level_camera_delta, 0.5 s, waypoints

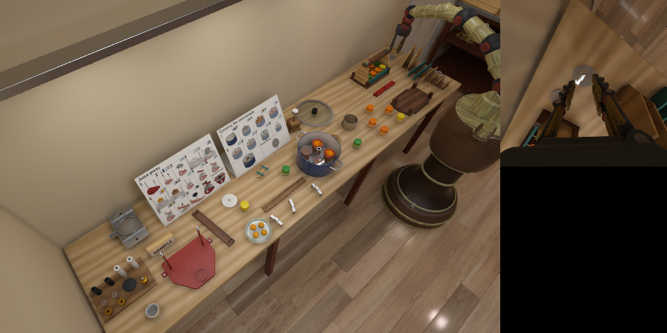R 1074 1358 2020, -1 100 0, 98 1 -22, 38. Base. Camera 1435, 0 82 57, 100 0 0

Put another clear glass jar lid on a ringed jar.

R501547500 B500500500
